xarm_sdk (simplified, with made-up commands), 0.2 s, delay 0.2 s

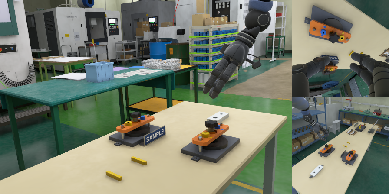R 650 -143 205, 56 9 -83, 26 93 27, 54, tips 0 -39 176, 15 37 178, -15 37 178. Base. Camera 833 729 417, 5 -97 -25, -100 -3 -6
arm.set_servo_cartesian([650.2, -143.3, 205.4, 161.7, 29.4, 155.0])
arm.set_gripper_position(299)
arm.move_thumb(0.0, -39.0, 176.2)
arm.move_index(15.2, 37.0, 177.5)
arm.move_middle(-15.2, 37.3, 177.9)
base.move(0.0, 0.0, 0.0)

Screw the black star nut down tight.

arm.set_servo_cartesian([650.4, -142.9, 206.9, 161.8, 30.1, 155.5])
arm.set_gripper_position(301)
arm.move_thumb(0.0, -39.2, 176.2)
arm.move_index(15.2, 37.2, 177.5)
arm.move_middle(-15.2, 37.5, 177.9)
base.move(-0.1, -0.1, 0.0)
